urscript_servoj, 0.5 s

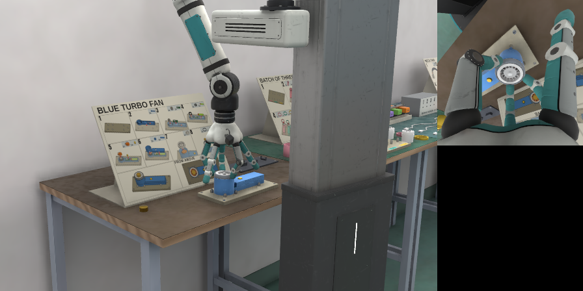R joints -34 72 134 0 -26 27, 232 115 76, 0 0 -100, 99 11 0, 52, tips 0 -34 146, 100 -32 140, 20 27 146, -20 27 146, -100 -32 140. Torso joints 969. Base. Camera -951 1024 518, 78 -58 -24, -60 -80 1
servoj([-0.5869, 1.2544, 2.3393, -0.0005, -0.4503, 0.4745])
rq_move(171)
set_thumb([0.000, -0.034, 0.146])
set_index([0.100, -0.032, 0.140])
set_middle([0.020, 0.027, 0.146])
set_ring([-0.020, 0.027, 0.146])
set_little([-0.100, -0.032, 0.140])
set_torso([0.969])
set_base([0.000, 0.000, 0.0000])

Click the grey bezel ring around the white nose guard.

servoj([-0.5868, 1.2588, 2.3340, 0.0000, -0.4480, 0.4827])
rq_move(165)
set_thumb([0.000, -0.037, 0.145])
set_index([0.100, -0.032, 0.141])
set_middle([0.021, 0.030, 0.146])
set_ring([-0.021, 0.029, 0.147])
